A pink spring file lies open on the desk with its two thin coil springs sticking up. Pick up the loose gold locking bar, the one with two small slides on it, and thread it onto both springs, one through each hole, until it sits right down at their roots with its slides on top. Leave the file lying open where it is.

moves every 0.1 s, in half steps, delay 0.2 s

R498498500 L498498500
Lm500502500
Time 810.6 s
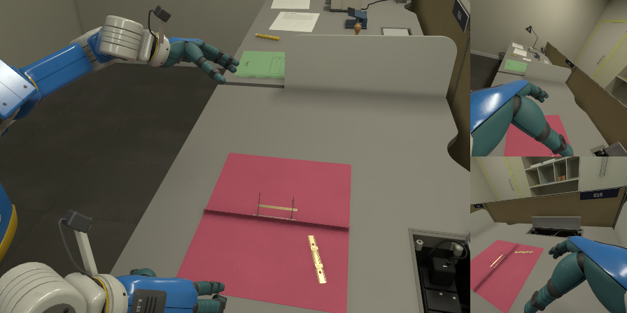C535 R473625354500566575598517486096t515488623i521606624m504606625e397628267 L490597468584548475480486403096t515512623i521394624m504394625e406602521

Li498500500m500519499
Li496500500m500544485
Li495500500m501555462
Lm502542456
Li498500500m502519468
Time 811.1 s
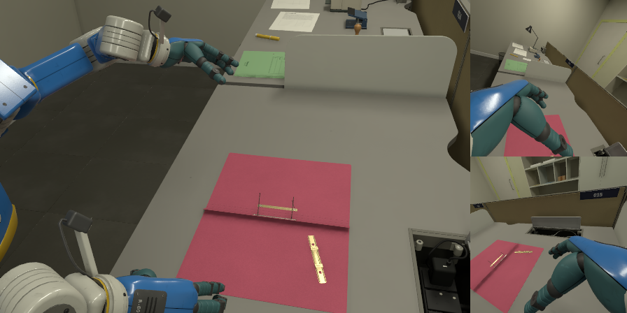C535 R473625354500566575597517485096t515488623i521606624m504606625e397628267 L490597468584548475480486403086t515512623i518395624m504427618e406603521

hold
Lm500502493
Lt500499500i499501500m500500495
L504502493497504495500t500489501i499511501
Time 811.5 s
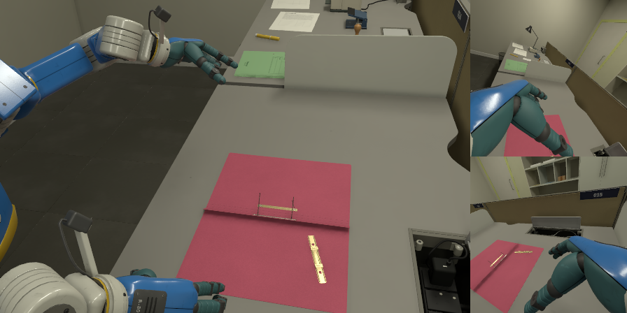C535 R473625354500566575597517485096t515488623i521606624m504606625e397628267 L490597468584548475480486403071t515512623i516395624m506456579e406603521

L514510483495508488500t500486501
L531528464492518482500t500486499i500515496
L548546446491528475500t500489493i500513489
L561562434500534475500t500487486i501514483
